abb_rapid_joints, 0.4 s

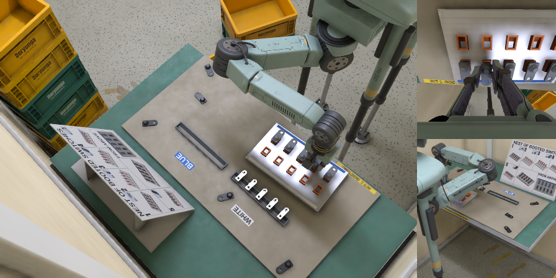R joints 37 107 -75 128 -67 91 92, 531 183 74, 0 0 -100, 2 -100 0, 22. Torso joints 617. Base. Camera 1084 375 1376, -27 -35 -90, -68 73 -8
MoveAbsJ [36.8,106.9,-74.9,127.7,-67.4,91.2,92.0], vmax, fine, tool0;
g_MoveTo 22.3;
Set_torso [617.4];
Set_base [0.0,0.0,0.0];

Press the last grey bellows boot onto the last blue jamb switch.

MoveAbsJ [37.0,106.7,-75.4,128.4,-67.8,90.7,92.7], vmax, fine, tool0;
g_MoveTo 12.5;
Set_base [-0.1,-0.1,0.0];
